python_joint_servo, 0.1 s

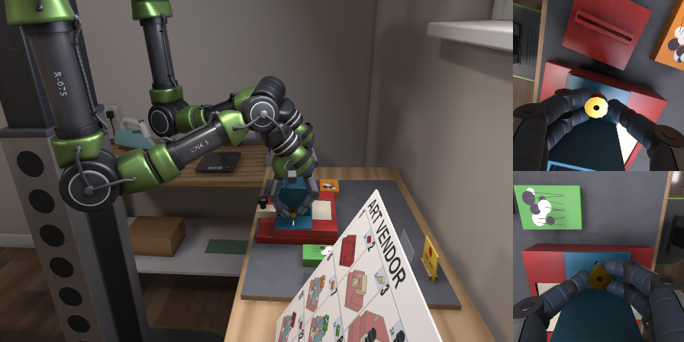R joints -25 -6 116 -13 -73 -161, 454 -74 96, -1 0 -100, -100 -9 1, 14, tips 0 -17 145, 12 15 146, -12 14 145. L joints -24 -5 116 -22 -78 -147, 459 94 99, -1 0 -100, 98 18 -1, 15, tips 0 17 145, 12 -16 146, -12 -16 146. Torso joints 730. Base. Camera 479 -817 506, -13 91 -39, 99 12 -5
right.servo_j([-0.430, -0.097, 2.027, -0.221, -1.274, -2.812])
right.gripper.move(0.014)
right.move_thumb(0.000, -0.017, 0.145)
right.move_index(0.012, 0.015, 0.146)
right.move_middle(-0.012, 0.014, 0.145)
left.servo_j([-0.426, -0.083, 2.022, -0.387, -1.359, -2.565])
left.gripper.move(0.015)
left.move_thumb(0.000, 0.017, 0.145)
left.move_index(0.012, -0.016, 0.146)
left.move_middle(-0.012, -0.016, 0.146)
torso.move(0.730)
base.move(0.000, 0.000, 0.000)

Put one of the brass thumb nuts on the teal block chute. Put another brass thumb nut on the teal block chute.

right.gripper.move(0.000)
right.move_thumb(0.000, -0.006, 0.141)
right.move_index(0.012, 0.003, 0.141)
right.move_middle(-0.012, 0.008, 0.143)
left.servo_j([-0.427, -0.089, 2.013, -0.389, -1.344, -2.557])
left.gripper.move(0.000)
left.move_thumb(0.000, 0.010, 0.143)
left.move_index(0.012, -0.010, 0.144)
left.move_middle(-0.012, -0.011, 0.145)
